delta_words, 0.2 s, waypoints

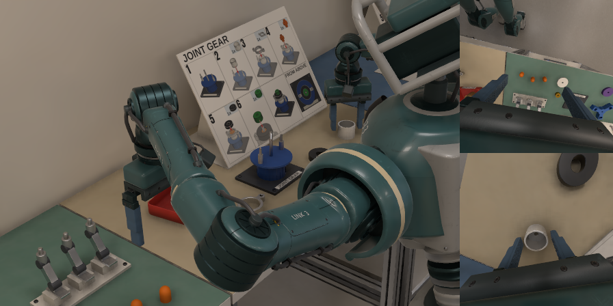R 264 930 1744, 0 100 -1, -100 0 -9, 57. L -135 712 1027, 0 100 0, -65 0 -76, 110. Base. Camera 964, -2 50 87, 100 4 0

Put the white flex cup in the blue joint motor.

R down 6 tipaway 0 L right 0
